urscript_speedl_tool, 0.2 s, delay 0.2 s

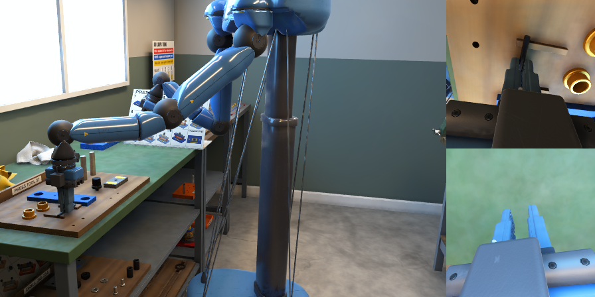R -354 378 1880, -40 92 1, 2 0 100, 22. L -451 488 1183, 0 100 -2, -98 0 22, 6. Base. Camera 1376, 0 24 97, 100 -2 0

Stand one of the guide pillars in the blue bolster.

speedl(in_tool([0.000, 0.000, 0.000, 0.00, 0.00, 0.00]), a=5) # right
rq_move(195) # right
speedl(in_tool([0.000, 0.000, 0.000, 0.00, 0.00, 0.00]), a=5) # left
rq_move(199) # left
set_base([0.000, 0.000, 0.00])
